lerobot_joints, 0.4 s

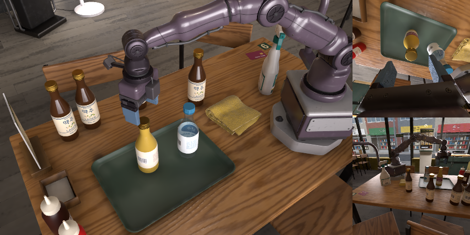R joints -16 53 -2 51 2 76 44, 536 144 247, 0 1 -100, -50 -87 -1, 76. Camera 464 694 763, -2 -71 -71, -100 3 0
{"j1.pos": -15.9, "j2.pos": 53.1, "j3.pos": -2.1, "j4.pos": 50.6, "j5.pos": 2.0, "j6.pos": 76.1, "j7.pos": 44.1, "grip.pos": 80}

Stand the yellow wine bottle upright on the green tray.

{"j1.pos": -15.8, "j2.pos": 52.3, "j3.pos": -2.1, "j4.pos": 46.7, "j5.pos": 2.0, "j6.pos": 80.9, "j7.pos": 44.2, "grip.pos": 80}
